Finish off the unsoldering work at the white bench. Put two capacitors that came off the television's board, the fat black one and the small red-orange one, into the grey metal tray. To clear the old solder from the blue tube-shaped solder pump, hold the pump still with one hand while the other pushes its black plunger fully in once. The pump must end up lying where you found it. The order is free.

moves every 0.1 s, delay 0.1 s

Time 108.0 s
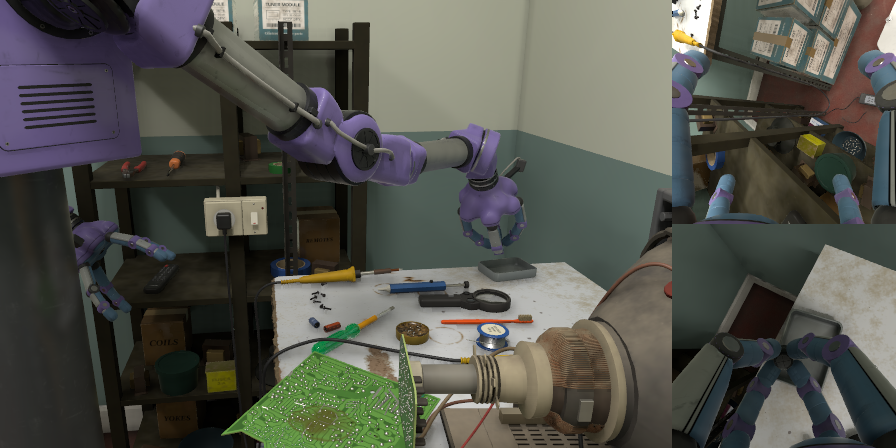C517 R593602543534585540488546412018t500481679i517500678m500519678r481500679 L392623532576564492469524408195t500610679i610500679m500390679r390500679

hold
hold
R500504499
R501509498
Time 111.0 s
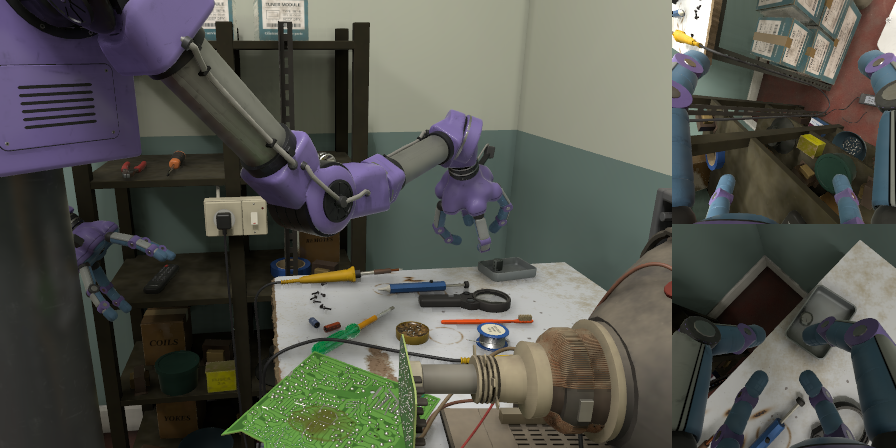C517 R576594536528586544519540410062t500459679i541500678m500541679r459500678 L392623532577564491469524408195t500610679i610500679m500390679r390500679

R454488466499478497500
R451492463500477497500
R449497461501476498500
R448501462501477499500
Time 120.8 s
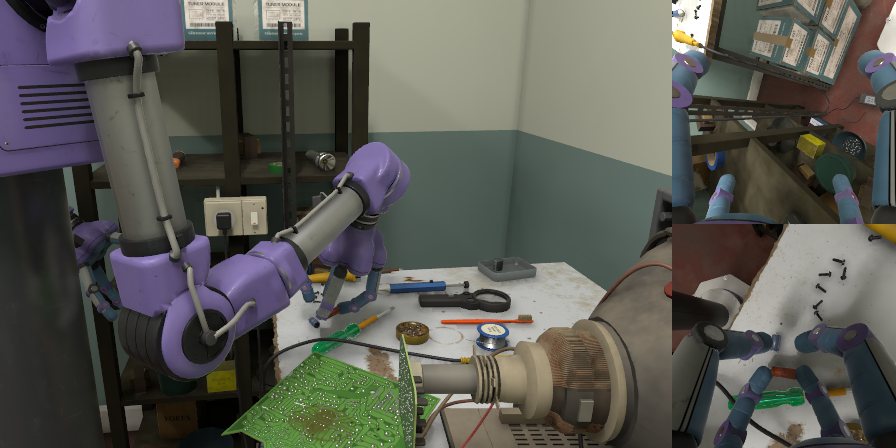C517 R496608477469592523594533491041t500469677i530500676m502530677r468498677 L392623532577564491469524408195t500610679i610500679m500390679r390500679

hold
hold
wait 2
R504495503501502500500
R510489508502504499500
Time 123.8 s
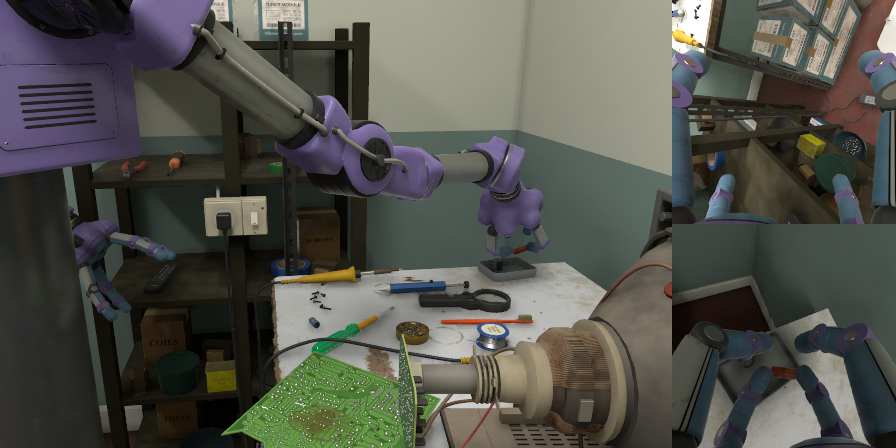C517 R604601540539575553559524423041t500469677i530500676m502530677r468498677 L392623532577564492469525408195t500610679i610500679m500390679r390500679

hold
R499501500500501500500
hold
hold
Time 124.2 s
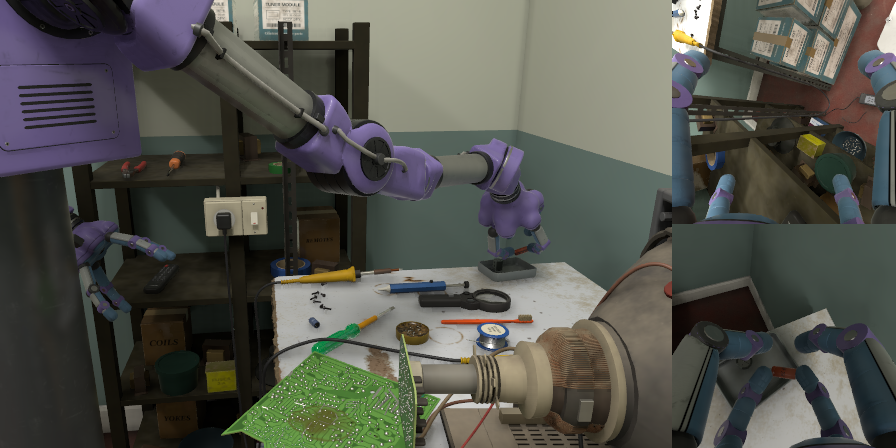C517 R604601540540574553558524422041t500469677i530500676m502530677r468498677 L392623532577564491469525408195t500610679i610500679m500390679r390500679

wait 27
R501503500500502500500
R501508500500504500500
R500514501500504500500
R500518500
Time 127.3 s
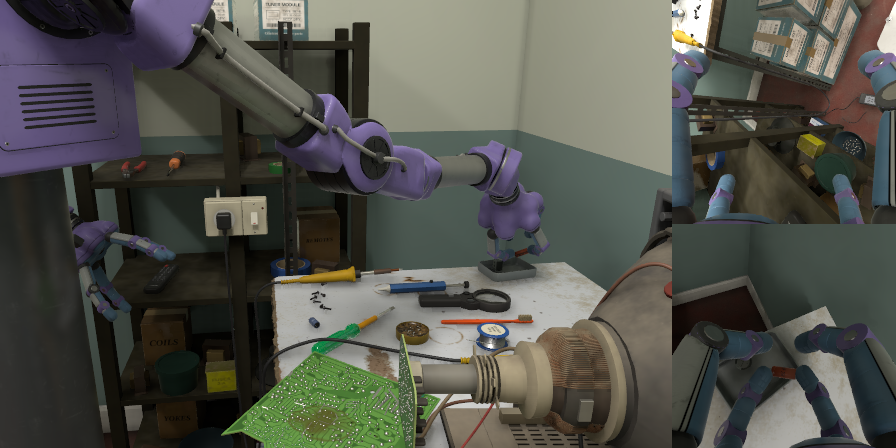C517 R604603540542575552555524420041t500469677i530500676m502530677r468498677 L392623532577564491469524408195t500610679i610500679m500390679r390500679

R500516500
R500512500
R499508500
R499505500t500496502i505500503m498505502r497502502
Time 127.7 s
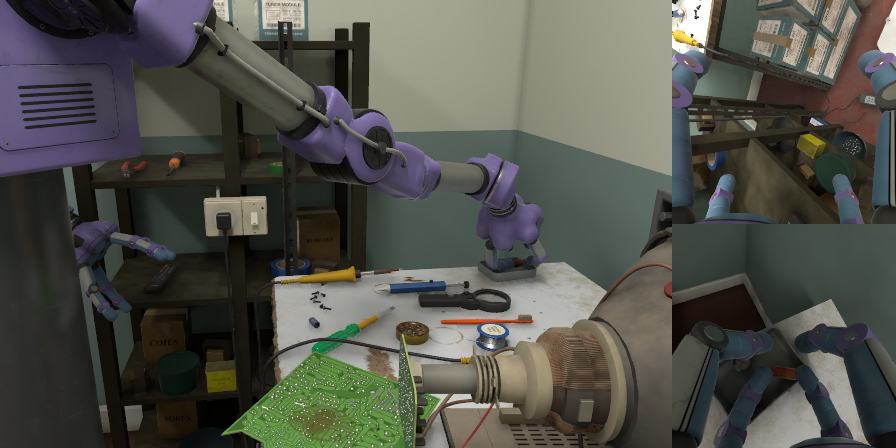C517 R604610540543575551554524420041t500469677i530500676m502530677r468498677 L392623532577564492469524408195t500610679i610500679m500390679r390500679

R500500501m497505502
R501497502t500495502i506500502m497508502r494502502
R501496503m499504501
R500497502t500498500m500502500r497500500
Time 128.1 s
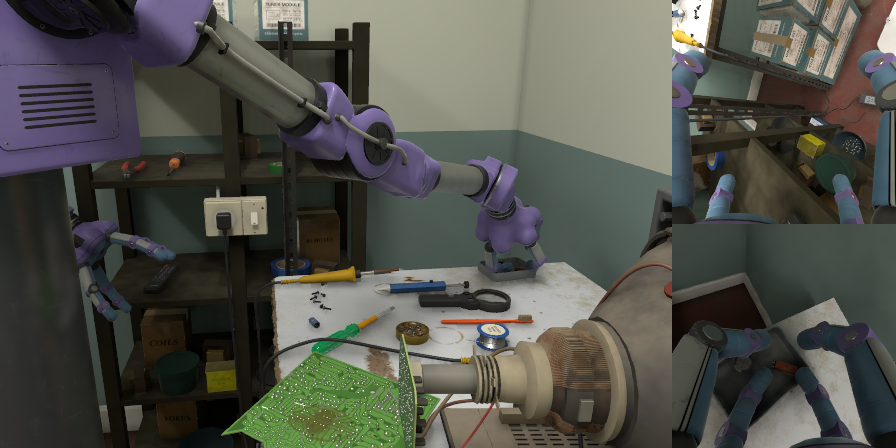C517 R604610540543575551554524420050t500465679i534500679m499535679r465500679 L392623532577564491469524408195t500610679i610500679m500390679r390500679

R500499501m501500500r500500499
R500500500
Ri501500500
hold
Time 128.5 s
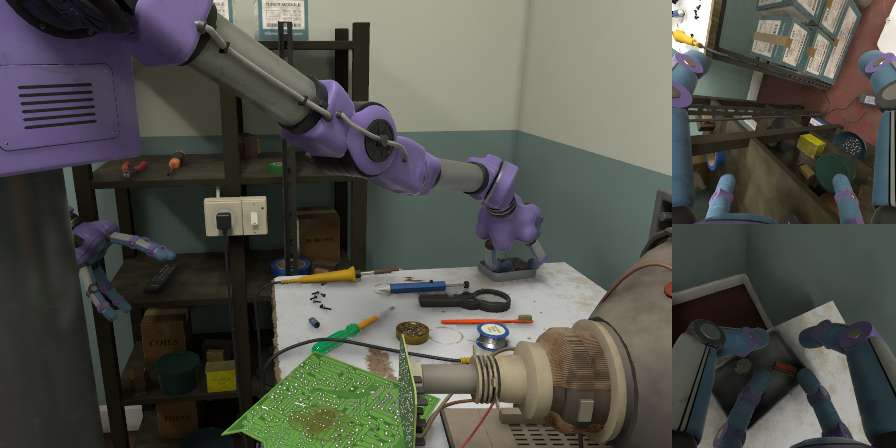C517 R604609541543575551554524420054t500464679i536500679m500537679r463500678 L392623532577564491469524408195t500610679i610500679m500390679r390500679

hold
R500498500
R500495500
R499487500
R495478500499499501500
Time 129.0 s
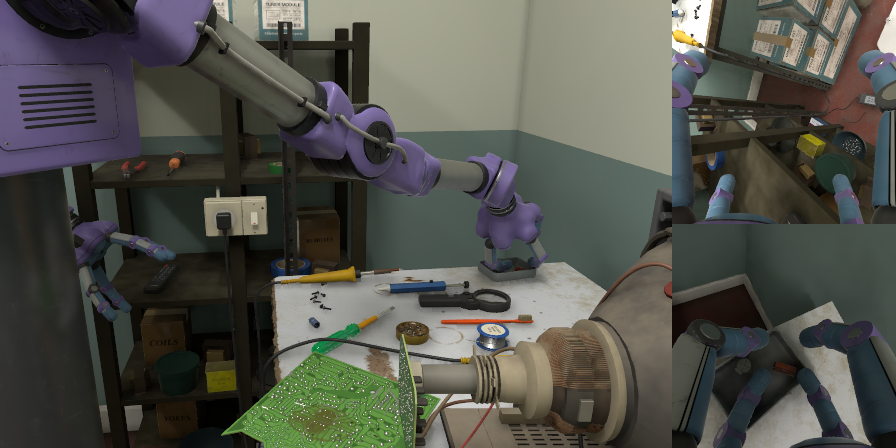C517 R604608541543575551555524420054t500464679i537500679m500537679r463500678 L392623532577564491469524408195t500610679i610500679m500390679r390500679

R485471500498497503500
R474468499497494505500
R465471494497492506500
R460475488497491507500
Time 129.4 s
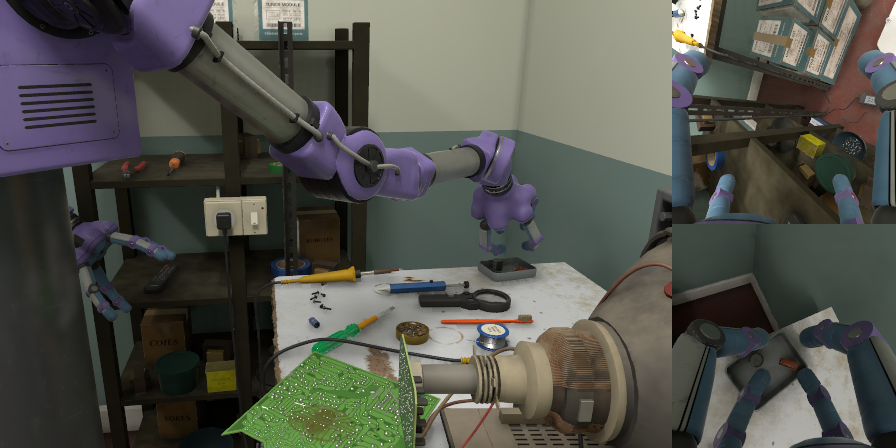C517 R596595541537578551558524422054t500464679i537500679m500537679r463500678 L392623532577564491469524408195t500610679i610500679m500390679r390500679

R454486481497490508500
R450495476498489509500
R449506474499489510500
R449512475499489510500
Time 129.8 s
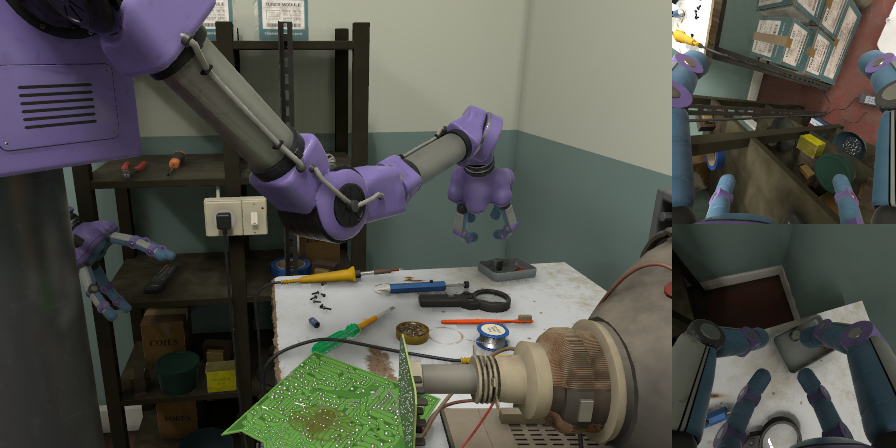C517 R579590534523582552564527429054t500464679i537500679m500537679r463500678 L392623532577564491469524408195t500610679i610500679m500390679r390500679

R449517476498489509500
R450519477497489508500
R452518478495489507500
R455516480494489506500
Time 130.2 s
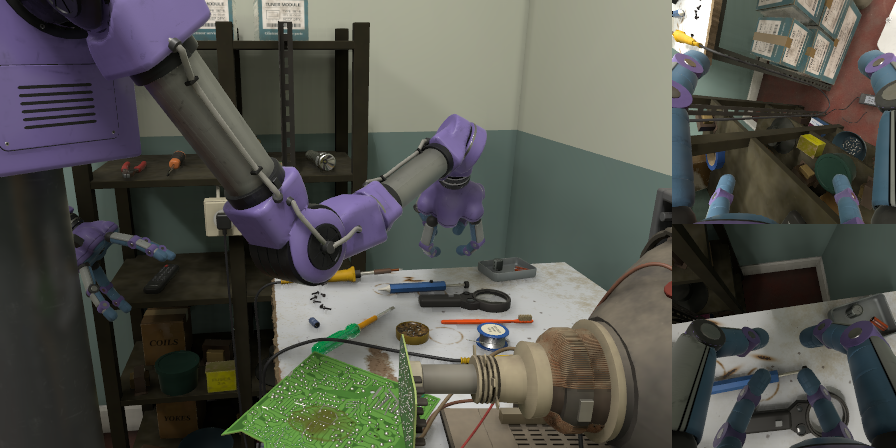C517 R557596523507585553571533438054t500464679i537500679m500537679r463500678 L392623532577564491469524408195t500610679i610500679m500390679r390500679

R465512486495491504500
R478509491497494503500
R490505496498497502500
hold
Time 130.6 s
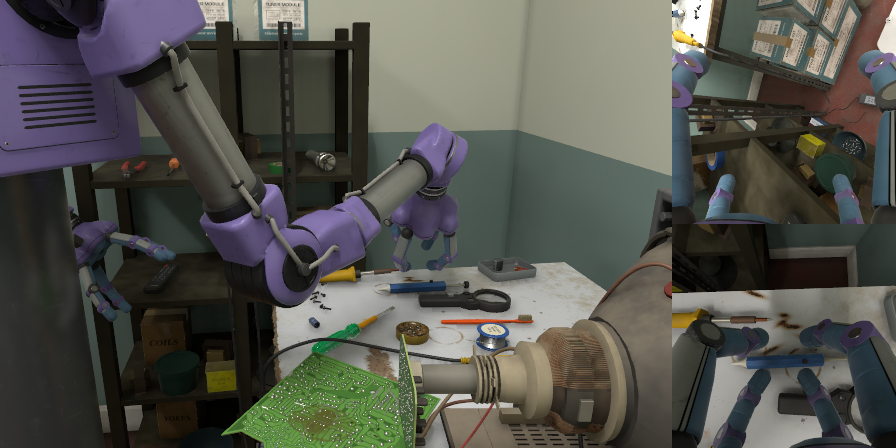C517 R542601517497588548576533445054t500464679i537500679m500537679r463500678 L392623532577564491469524408195t500610679i610500679m500390679r390500679

hold
hold
R500501500
R499502500498500500500
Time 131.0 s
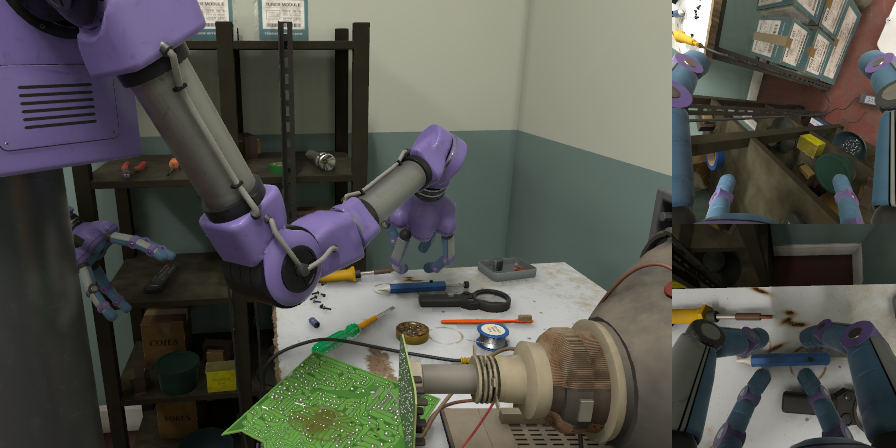C517 R541602517495588547577533445054t500464679i537500679m500537679r463500678 L392623532577564492469524408195t500610679i610500679m500390679r390500679

R498505500494500500500
R497509500488500499500
R495513500480500498500
R493516500476500497500
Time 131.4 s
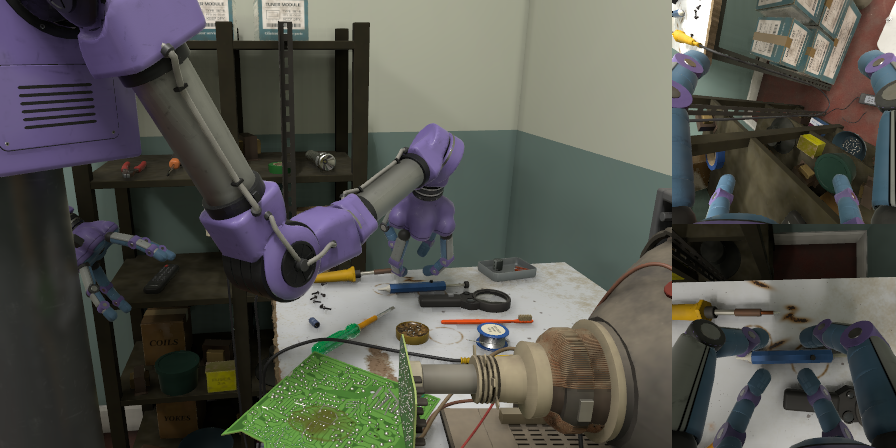C517 R540604516495592539577528442054t500464679i537500679m500537679r463500678 L392623532576564492469525408195t500610679i610500679m500390679r390500679

R492520499477499497500
R493522498482499497500
R496520499
R499516500497500499500
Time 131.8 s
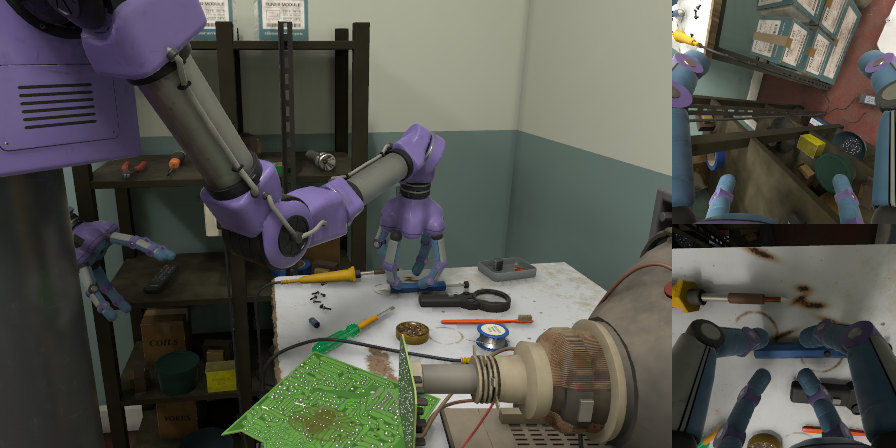C517 R537613515498600508578506438054t500464679i537500679m500537679r463500678 L392623532576564492469524408195t500610679i610500679m500390679r390500679

R500510500
Rt500505500i495500500m500494499r504500500
R499503500m500495500
Rt500505500
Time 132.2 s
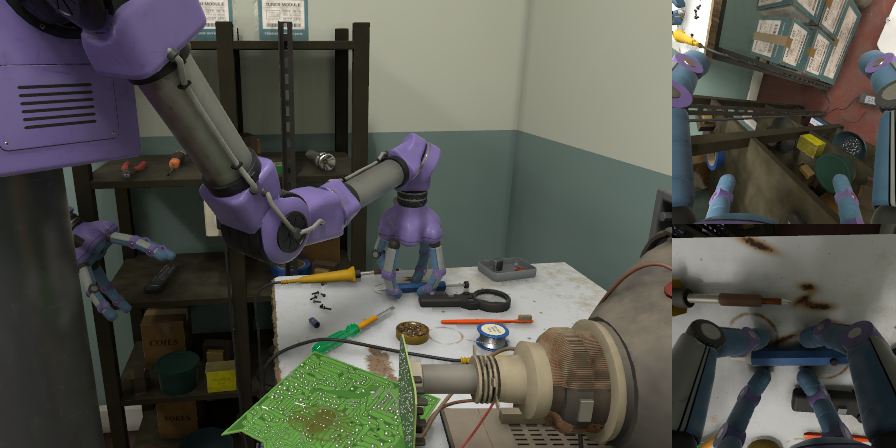C517 R538616514499600506578505438052t500464679i536500679m500536679r464500678 L392623532577564491469525408195t500610679i610500679m500390679r390500679

Rt500505500i495500500m500496501r504500501
Rt500505500i495500500m500496501
Rt500505500i495500500r504500500
Rt500505500i495500500m500495500r505500500
